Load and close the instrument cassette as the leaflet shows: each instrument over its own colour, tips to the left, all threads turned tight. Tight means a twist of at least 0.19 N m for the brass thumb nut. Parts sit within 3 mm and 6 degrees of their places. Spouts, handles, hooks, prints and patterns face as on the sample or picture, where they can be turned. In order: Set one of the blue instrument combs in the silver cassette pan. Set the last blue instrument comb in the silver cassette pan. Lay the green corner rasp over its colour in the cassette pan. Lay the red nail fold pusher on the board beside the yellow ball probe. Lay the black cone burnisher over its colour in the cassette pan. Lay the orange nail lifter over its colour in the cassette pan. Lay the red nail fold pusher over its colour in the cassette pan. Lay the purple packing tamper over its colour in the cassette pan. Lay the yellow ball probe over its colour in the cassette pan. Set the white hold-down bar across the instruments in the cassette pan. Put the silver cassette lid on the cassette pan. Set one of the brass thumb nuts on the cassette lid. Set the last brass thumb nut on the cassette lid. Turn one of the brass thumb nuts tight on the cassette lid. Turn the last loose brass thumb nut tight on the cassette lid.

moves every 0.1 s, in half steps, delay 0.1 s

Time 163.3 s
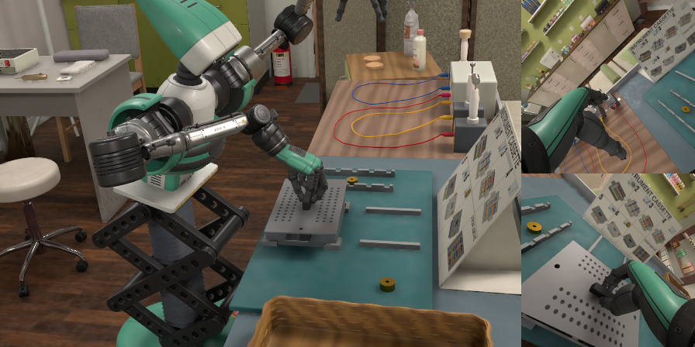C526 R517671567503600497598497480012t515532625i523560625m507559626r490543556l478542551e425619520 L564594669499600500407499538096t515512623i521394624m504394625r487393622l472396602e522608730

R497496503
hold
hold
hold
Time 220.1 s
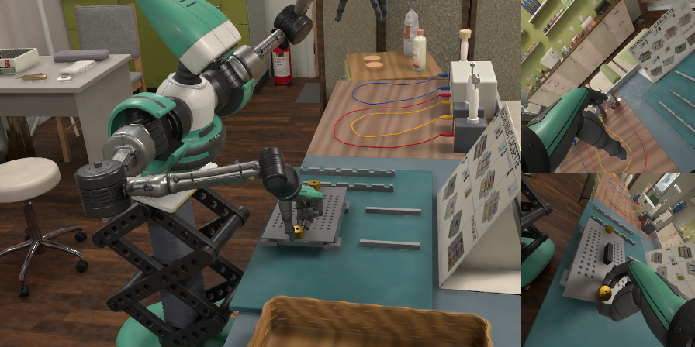C526 R509677542502600500543499590036t515521624i524572625m506572625r490541565l479539560e419633518 L564594669499600500407499538096t515512623i521394624m504394625r487393622l472396602e522608731

R499498502500382500500
R497500503500380500500t500501500i499499500r500499501e602486518
R497500501497380501500t500505500i499495500m500496500
R499500502497384501500
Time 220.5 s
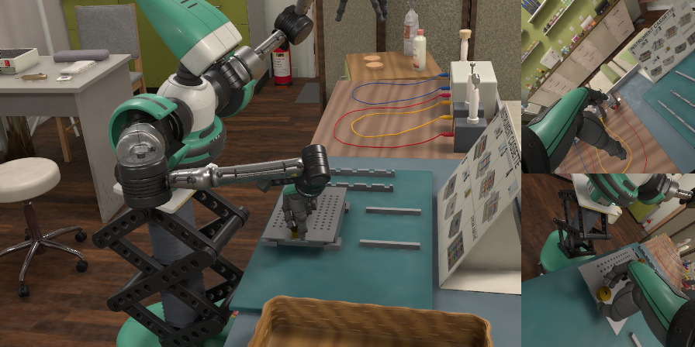C526 R510677542503600502464499593035t515521624i524572625m506572625r490541566l479539560e439630519 L564594669499600500407499538096t515512623i521394624m504394625r487393622l472396602e522608730

R499500502497414501500t500505500i500496500m500496500
R500500500497458501500t499499500i500496500m500496500e524490511
Ri500496500m500496500
Ri501500500m500496501
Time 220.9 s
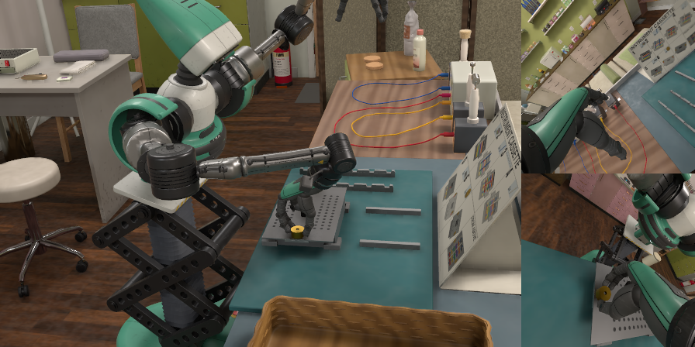C526 R510677542501600502418500558027t516525625i523567625m506567625r490540566l479539560e450629523 L564594669499600500407499538096t515512623i521394624m504394625r487393622l472396602e522608730

Ri500501500m500496501
R501500498500500500500m500495500
Rt500502500i500499500m500499499
Rt501510498i499495499m500495498r500501498l500500499
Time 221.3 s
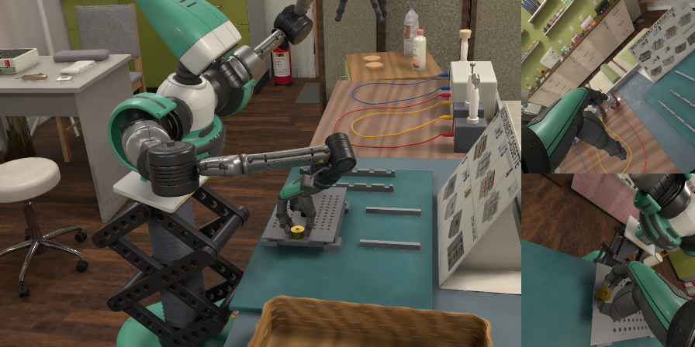C526 R509677542501600502418500558027t515523624i524567626m506563626r490540566l479539560e451628523 L564594669499600500407499538096t515512623i521394624m504394625r487393622l472396602e522608731

R500500500t501518496i499490498m500491496r500500497l500500497
Rt501518495i499491497r500500497l501500497
R500500500500532500500t501516496i499492498r500500497
R501500498500574500500r500500497l501501497
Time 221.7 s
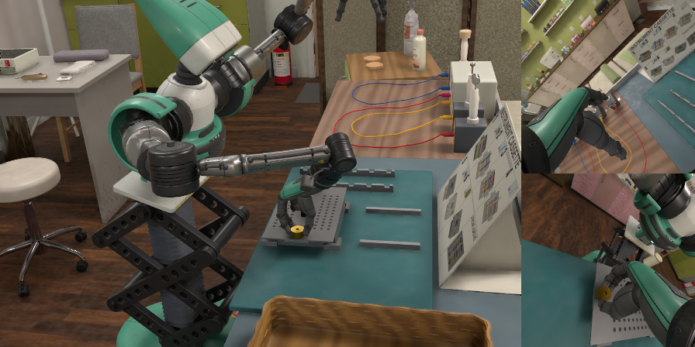C526 R509677542501600502418500558022t515526624i524565625m506563625r490540564l479539557e451628523 L564594669499600500407499538096t515512623i521394624m504394625r487393622l472396602e522608731

R499498497500606500500i499492498m499490496r500500497
R501498498500614500500t505518495i498491497m499488495r500500497l500500498e414506478
R501498498501598498500t508520494i498490497m499487494r500501497l500500498
R501498498501570498500t508522493m499486494l500500498
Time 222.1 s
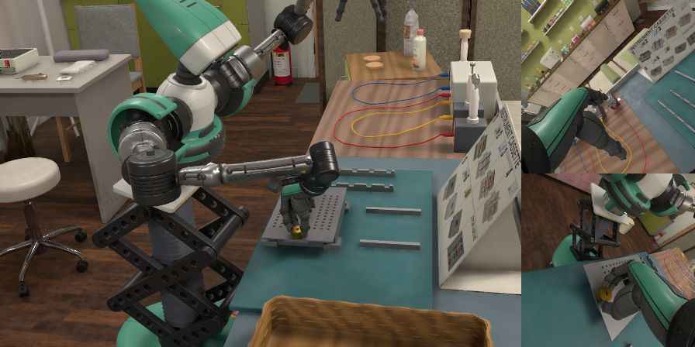C526 R509677542501600501466500594022t511527624i524564625m506564626r490540560l479540555e439630519 L564594669499600500407499538096t515512623i521394624m504394625r487393622l472396602e522608731

R501498498501548498500i498489497r500501498l500501498
R501498498500540500500r500501498l500501498
R501498498500540500500t508521493
R501498498500540500500
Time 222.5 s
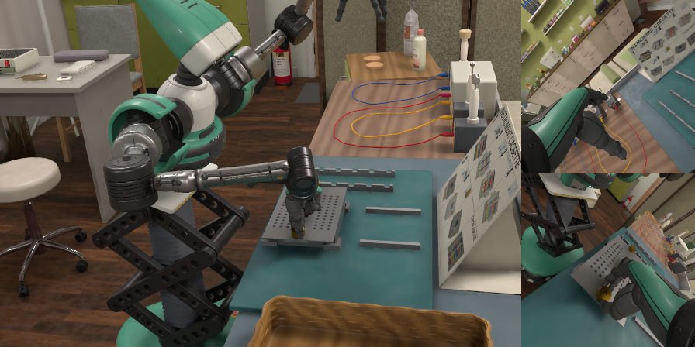C526 R510677542502600501506499600021t512527624i524564625m506563625r490541558l478541552e429632518 L564594669499600500407499538096t515512623i521394624m504394625r487393622l472396602e522608730

R500500500500486500500t509521493r499501499l500501499
hold
hold
hold
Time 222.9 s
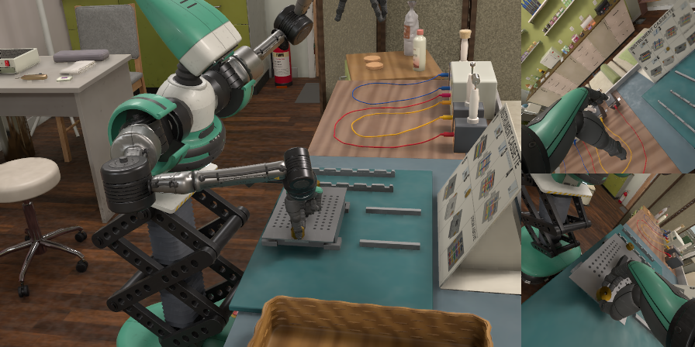C526 R510677542501600501506499600021t514527624i524564625m506562625r490542556l478542551e429632518 L564594669499600500407499538096t515512623i521394624m504394625r487393622l472396602e522608730

hold
R498498499500504500500t507526491i498486495m500486494r500501500
R496498499499512497500t507527491
R496498499499518497500
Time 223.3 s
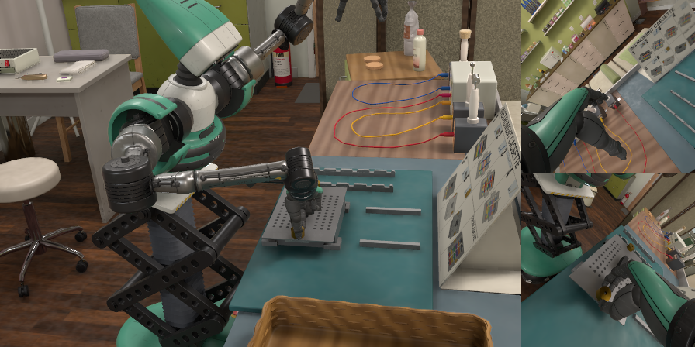C526 R510677542502600501506499600021t515527624i524564625m506562625r490542556l478542551e429632518 L564594669499600500407499538096t515512623i521394624m504394625r487393622l472396602e522608730

R496498499498520499500m499485493
R496498499500522500500
R496498499500524500500
R496498499500524500500
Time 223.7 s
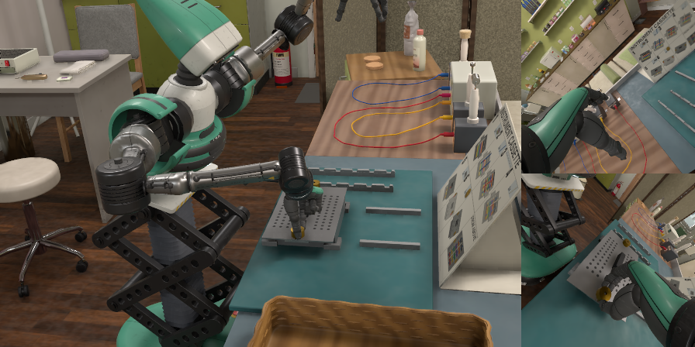C526 R510677542502600500519500598021t513527624i524564625m507563626r490543556l478542551e425633518 L564594669499600500407499538096t515512623i521394624m504394625r487393622l472396602e522608730

R496498499500522500500t511527490
R499498497500520500500
R498498499500514500500
R498498499500498500500t513527490m498483492
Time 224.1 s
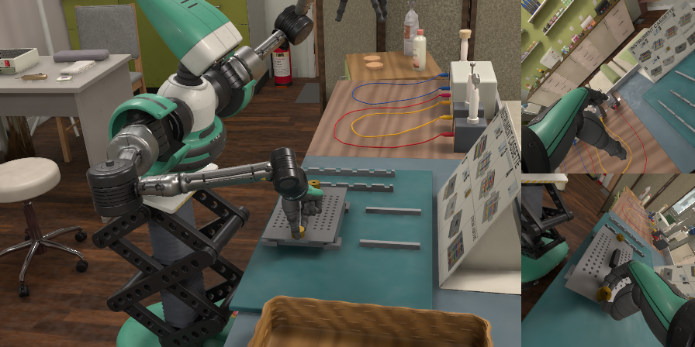C526 R510677542502600500533499594021t511527624i524563625m507563626r490543556l478542551e422633517 L564594669499600500407499538096t515512623i521394624m504394625r487393622l472396602e522608730

hold
hold
hold
Rt514527490m500485493
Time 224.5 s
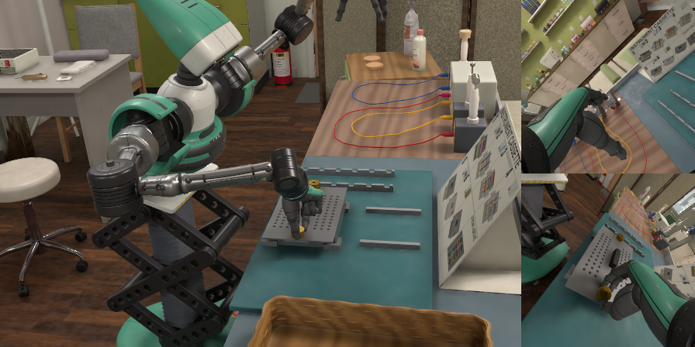C526 R510677542502600500532499595020t512527624i524564625m505563625r490543556l478542551e422633517 L564594669499600500407499538096t515512623i521394624m504394625r487393622l472396602e522608730

Rt511521494i498490497m500488495
Rt504507499i499496499m500496499
Rt499500500i500501500m499500500
Rt500499500i500501500m500501500
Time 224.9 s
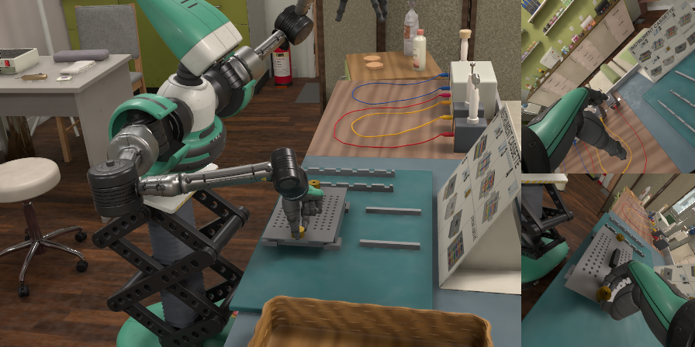C526 R510677542502600500532499595022t512527624i524564625m506563626r490543556l478542551e422633517 L564594669499600500407499538096t515512623i521394624m504394625r487393622l472396602e522608730

R498500499t501499500i500502500m500501500
Rt501498500i500502500m500501500
Rt502495500i500506500m500506499r500499501l500499501
Rt503495500m500508499r500500503
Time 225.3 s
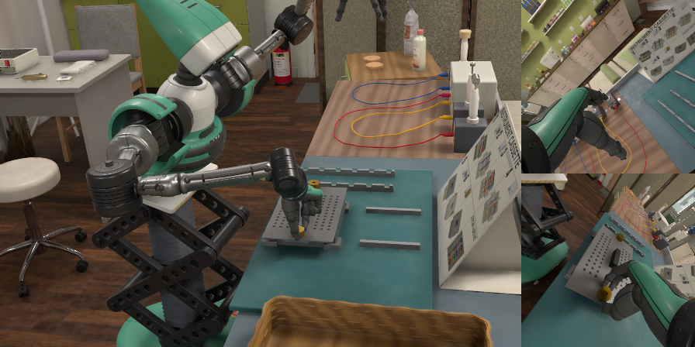C526 R509677542502600500532499595027t511524624i525567625m505566626r490543556l478542551e422633517 L564594669499600500407499538096t515512623i521394624m504394625r487393622l472396602e522608730

Rt503497500i499504500r500499504l501498505
Rm501502500r500497504l501499504
Rt501501500r500498506l501499506
hold
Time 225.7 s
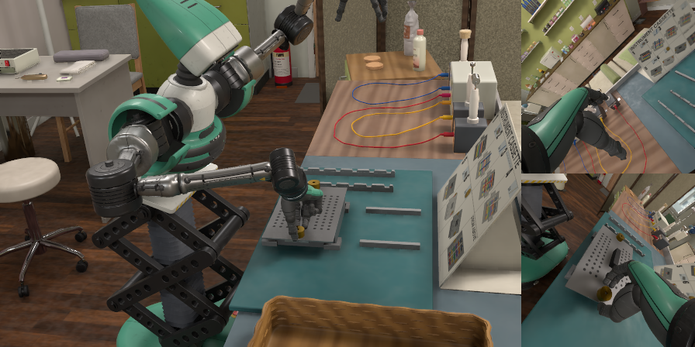C526 R509677542502600500532499595037t514521624i524572625m506573625r490540561l478540555e422633517 L564594669499600500407499538096t515512623i521394624m504394625r487393622l472396602e522608730

Rl500499504
Rr500500502l500500502
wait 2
R501488503500498500500
R502476507500496500500
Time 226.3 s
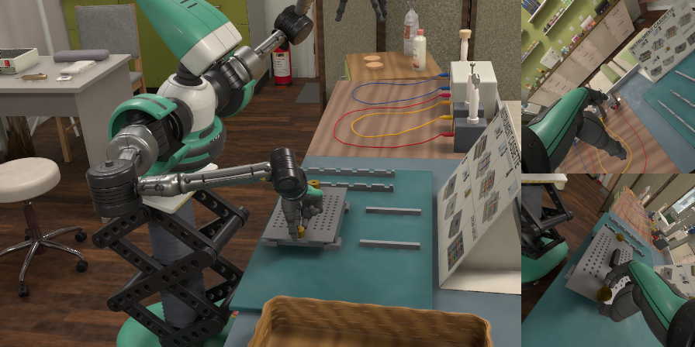C526 R509677542502600500532499595036t515521624i524572625m506572625r490540566l478539560e422633517 L564594669499600500407499538096t515512623i521394624m504394625r487393622l472396602e522608730

R506464525500486500500
R510462548500472500500t500498500i500502500m500502500
R520470575500458500500
R526480594500448500500e579478509
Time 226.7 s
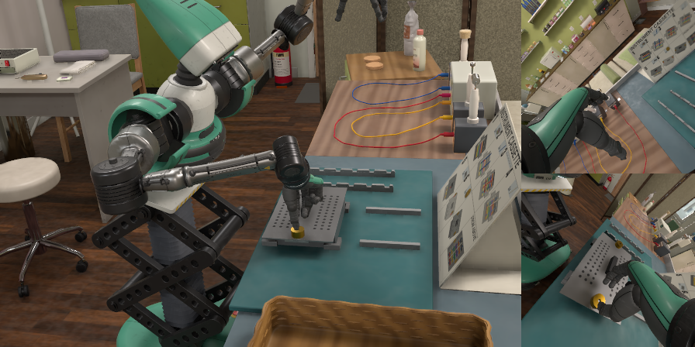C526 R511671547502600500523499597036t515521624i524572625m506573625r490540566l478539560e426632518 L564594669499600500407499538096t515512623i521394624m504394625r487393622l472396602e522608730

R527490608500440500500
R528494612500436500500
R527500614500436500500
R527500614500436500500e613486547
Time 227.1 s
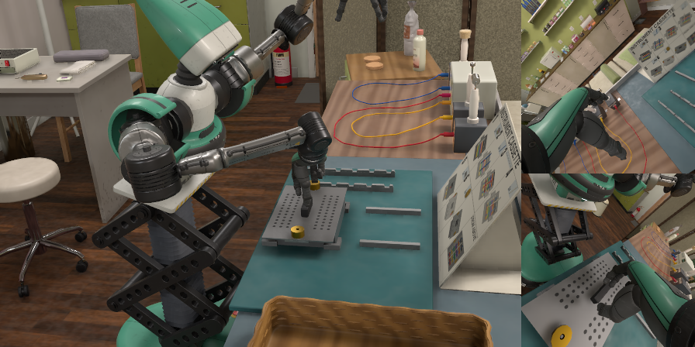C526 R516669567502600500483500599039t515520624i524574625m506574625r490540566l478539560e444628521 L564594669499600500407499538096t515512623i521394624m504394625r487393622l472396602e522608730

R527500609500438500500e607486556
R525498601502442501500e599490561
R519498577502458501500
R512500549500472500500
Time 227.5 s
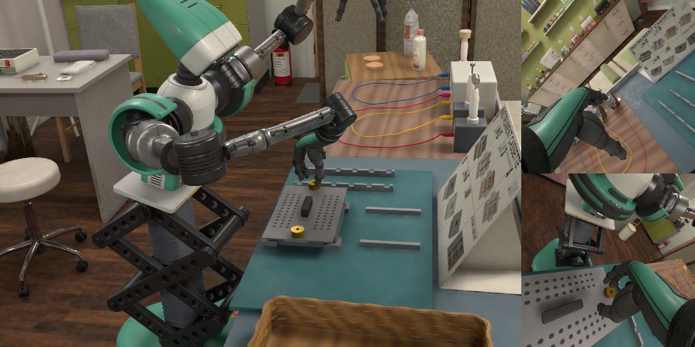C526 R521669589501600501444500583039t515520624i524574625m506574625r490540566l478539560e466626531 L564594669499600500407499538096t515512623i521394624m504394625r487393622l472396602e522608730

R505500523
R499500508501494498500
hold
R500498500
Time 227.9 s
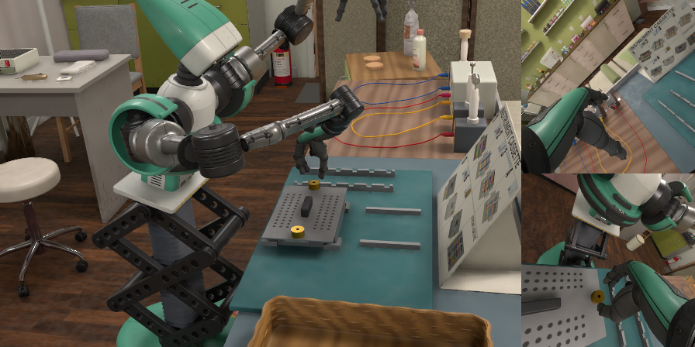C526 R523669596501600501433500574039t515520624i524574625m506574625r490540566l478539560e472626536 L564594669499600500407499538096t515512623i521394624m504394625r487393622l472396602e522608730

hold
hold
hold
R501508498
R503518499
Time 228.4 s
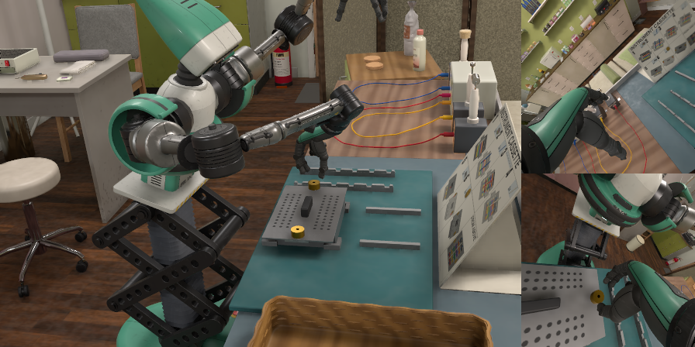C526 R523669596502600501433500574039t515520624i524574625m506574625r490540566l478539560e472626536 L564594669499600500407499538096t515512623i521394624m504394625r487393622l472396602e522608730

R503528499499500502500
R502530501
R502526501
R500518500t500502500i500497500m500497500
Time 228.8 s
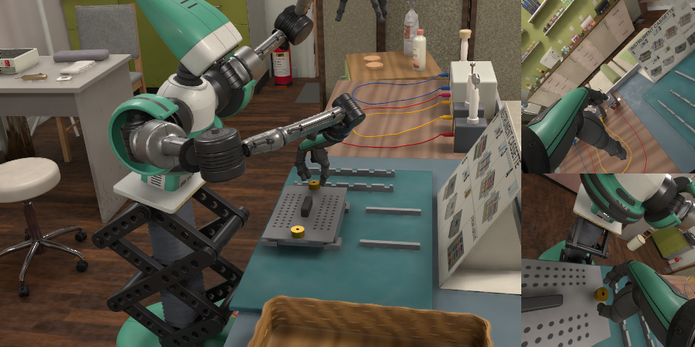C526 R523674595501600501433500574039t515520624i524574625m506574625r490540566l478539560e473629537 L564594669499600500407499538096t515512623i521394624m504394625r487393622l472396602e522608730

R500510500t500505500i500495500m500495500
Ri500495500m500495500e498494499
Ri500495500m500495500
R500500500t500503500i500495500m500495500
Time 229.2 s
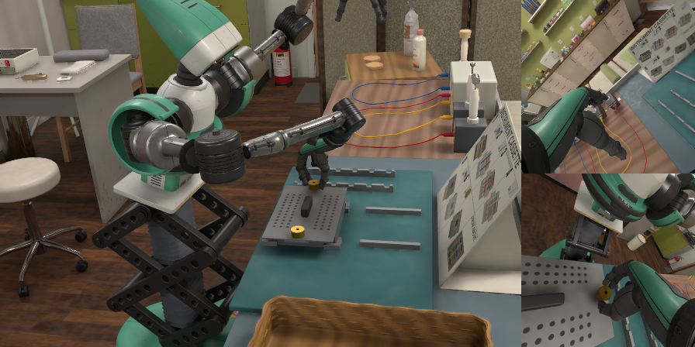C526 R523676595501600501433500574030t515524624i524569625m506569625r490540566l478539560e473629536 L564594669499600500407499538096t515512623i521394624m504394625r487393622l472396602e522608730

Rt500503500i500495500m500495500
Ri500499500m500495500
Rt500499500i500498499m500499499
Rt501505499i499496499m500498499r500500499l501500499
Rt501510498i499494499m500496498r500500497l501500497
R501498498500524500500t501512497i499493498m500495498
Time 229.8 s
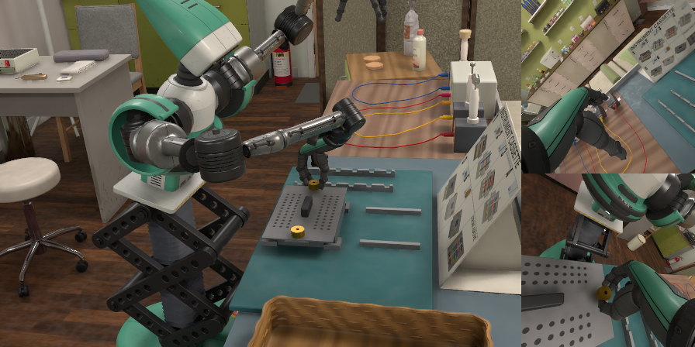C526 R523676595501600501433500574025t515526624i524566625m506565625r490540565l479539559e473629537 L564594669499600500407499538096t515512623i521394624m504394625r487393622l472396602e522608730

R501498498500564500500t502514496i499491497m500493497r500500497l501500497
R499498497500596500500r500500497l501500498e427492448
R499498497501610498500t502515496i499490497m499492497l501500498
R499496497501614498500t502517495i498489497m499491497r500500497l500500498e411480453
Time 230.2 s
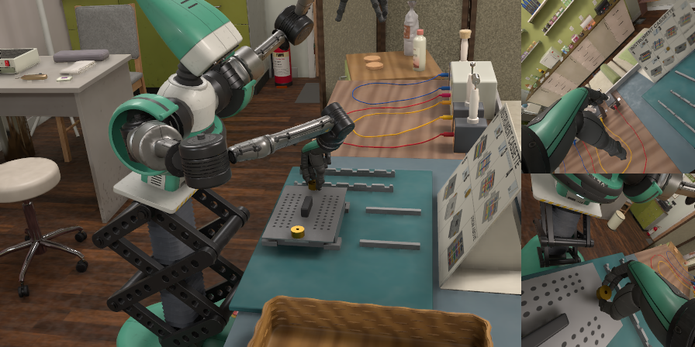C526 R524676595501600500473500596022t514528624i524566625m507564625r490540561l479539556e465629531 L564594669499600500407499538096t515512623i521394624m504394625r487393622l472396602e522608730

R499498497501614498500t503520494i498488496m499490496l500500498
R499498497501610498500r500501497l500500498e426468475
R499496497501602498500l500501498e441454487
R499496497503596499500m500492497r500501498e455442501
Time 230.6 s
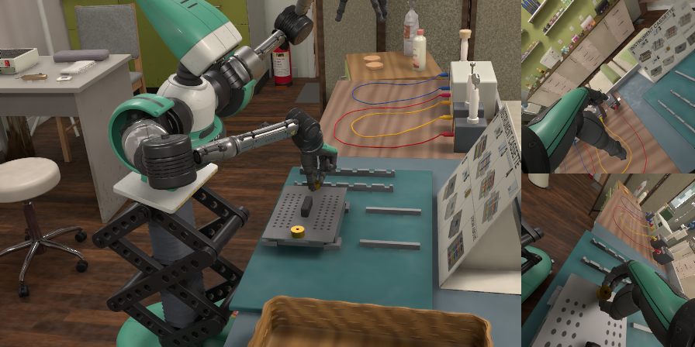C526 R524677595501600499547500588021t515528624i524566625m506563624r490540558l479540553e449624523 L564594669499600500407499538096t515512623i521394624m504394625r487393622l472396602e522608730

R498498499503592499500
R500498500501588498500t502519494i498487497r500501499l500501499
R500498500500590500500e512486509
R500498500500596500500
